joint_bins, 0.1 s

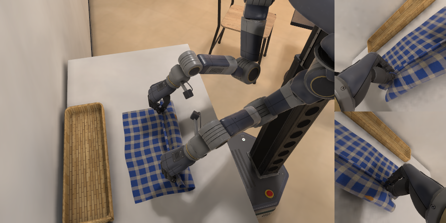R joints -64 23 45 100 -27 -79 15, 486 -43 53, 0 1 -100, 100 -5 0, 0, tips 15 38 125, 23 50 126, 5 48 125, -12 47 122, -28 49 109. L joints -48 26 67 105 -8 -81 -28, 498 216 52, -1 0 -100, -100 5 1, 0, tips 15 -39 125, 20 -51 126, 4 -48 125, -12 -47 122, -28 -49 110. Torso joints 628. Base. Camera 606 608 904, -14 -59 -79, -97 23 0

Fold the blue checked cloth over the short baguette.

129 128 128 126 128 130 128 0 128 128 128 128 128 128 128 128 128 128 128 128 128 128 128 128 127 128 126 129 130 128 0 128 128 128 128 128 128 128 128 128 128 128 128 128 128 128 128 128 128 128
